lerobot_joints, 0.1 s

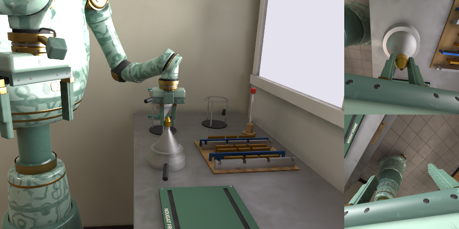R joints 76 55 -83 119 -135 108 -151, 378 -237 308, 0 0 -100, 0 -100 0, 110. L joints -1 29 -8 117 81 -137 15, 318 303 155, 1 0 -100, 84 55 1, 27. Torso joints 555. Base. Camera 827 -551 473, -48 83 -28, 86 51 3
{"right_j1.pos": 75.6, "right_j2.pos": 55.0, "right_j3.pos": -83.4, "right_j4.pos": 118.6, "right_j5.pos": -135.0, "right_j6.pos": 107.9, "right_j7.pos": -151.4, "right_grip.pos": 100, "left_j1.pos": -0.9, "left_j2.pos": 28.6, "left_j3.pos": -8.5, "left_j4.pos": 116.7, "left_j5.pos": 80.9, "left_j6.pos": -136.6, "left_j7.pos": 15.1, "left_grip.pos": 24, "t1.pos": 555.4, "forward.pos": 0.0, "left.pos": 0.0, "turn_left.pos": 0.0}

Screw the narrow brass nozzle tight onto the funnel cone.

{"right_j1.pos": 75.5, "right_j2.pos": 55.0, "right_j3.pos": -83.4, "right_j4.pos": 118.5, "right_j5.pos": -135.0, "right_j6.pos": 107.9, "right_j7.pos": -151.4, "right_grip.pos": 100, "left_j1.pos": -0.1, "left_j2.pos": 31.8, "left_j3.pos": -11.3, "left_j4.pos": 116.4, "left_j5.pos": 81.9, "left_j6.pos": -134.1, "left_j7.pos": -12.5, "left_grip.pos": 0, "t1.pos": 555.6, "forward.pos": 0.0, "left.pos": -0.2, "turn_left.pos": 0.0}
